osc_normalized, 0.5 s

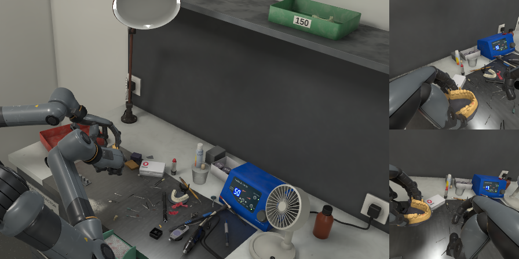R 529 -47 136, 22 35 -91, 84 -55 -1, 7, tips 17 30 108, 25 63 109, 6 44 75, -13 40 67. L 600 46 143, -7 -44 -89, -98 20 -2, 55, tips 17 -11 124, 26 -79 125, 6 -86 125, -14 -43 56. Camera -270 -986 1044, 68 52 -52, 64 -77 7

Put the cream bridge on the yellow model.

[-0.142, -0.120, -0.208, 0.000, -0.006, -0.544, 0.85, 0.000, 0.000, 0.000, 0.000, 0.000, 0.000, 0.000, 0.000, 0.000, 0.000, 0.000, 0.000, 0.000, -0.001, 0.000, 0.000, 0.000, 0.000, 0.18, 0.000, 0.000, 0.000, 0.000, 0.000, 0.000, 0.000, 0.000, 0.000, 0.000, 0.000, 0.000]
